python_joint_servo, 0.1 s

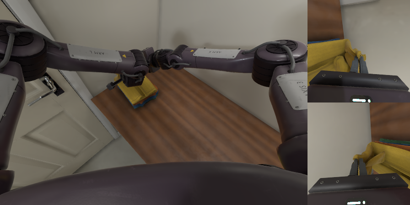R joints 83 23 -112 72 -9 -8 10, 711 18 205, 64 54 -55, -46 -31 -83, 4. L joints 95 7 -123 81 -72 -46 110, 644 119 206, 75 37 -55, 46 31 83, 4. Torso joints 824. Base. Camera 126 -6 720, 52 -4 -85, -8 -100 0
right.servo_j([1.455, 0.404, -1.949, 1.258, -0.156, -0.135, 0.180])
right.gripper.move(0.004)
left.servo_j([1.660, 0.125, -2.154, 1.415, -1.252, -0.794, 1.923])
left.gripper.move(0.004)
torso.move(0.824)
base.move(0.000, 0.000, 0.000)

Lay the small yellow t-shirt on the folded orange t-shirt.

right.servo_j([1.444, 0.429, -1.954, 1.292, -0.128, -0.152, 0.166])
right.gripper.move(0.006)
left.servo_j([1.646, 0.110, -2.151, 1.421, -1.284, -0.815, 1.959])
left.gripper.move(0.000)
